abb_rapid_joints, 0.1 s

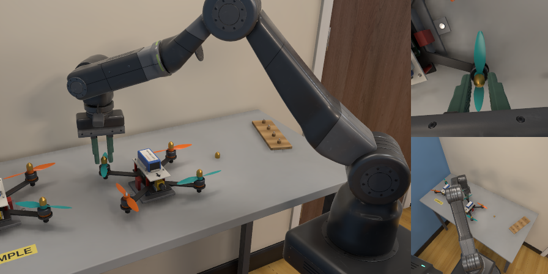R joints -45 53 58 0 69 62, 556 402 76, 0 0 -100, 30 95 0, 22. Torso joints 417. Camera -379 734 624, 74 -51 -45, -56 -83 3
MoveAbsJ [-44.9,53.1,57.7,0.0,69.1,62.2], vmax, fine, tool0;
g_MoveTo 22.0;
Set_torso [417.3];

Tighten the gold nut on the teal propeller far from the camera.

MoveAbsJ [-44.9,53.0,57.9,0.0,69.1,32.5], vmax, fine, tool0;
